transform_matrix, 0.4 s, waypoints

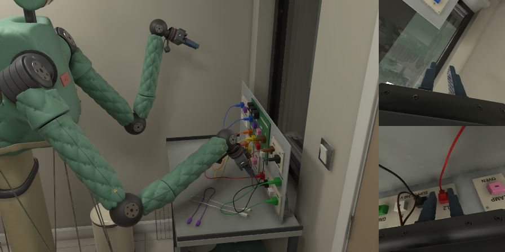R 891 -107 95, 55 0 -83, 0 100 0, 23. L 716 420 530, 88 2 -47, -20 92 -34, 24. Base. Camera 501 -1434 983, 8 90 -44, 99 -10 -2
right matrix: -0.834 -0.005 0.551 0.891 -0.006 1.000 -0.001 -0.107 -0.551 -0.005 -0.834 0.095; gripper: 0.023
left matrix: -0.428 -0.203 0.881 0.716 -0.395 0.918 0.020 0.420 -0.813 -0.339 -0.473 0.530; gripper: 0.024
base: 0.000 0.000 0.000

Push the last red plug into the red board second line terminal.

right matrix: -0.822 -0.166 0.546 0.809 -0.140 0.986 0.088 -0.055 -0.553 -0.004 -0.833 0.117
left matrix: -0.428 -0.203 0.881 0.714 -0.395 0.918 0.020 0.419 -0.813 -0.340 -0.473 0.531
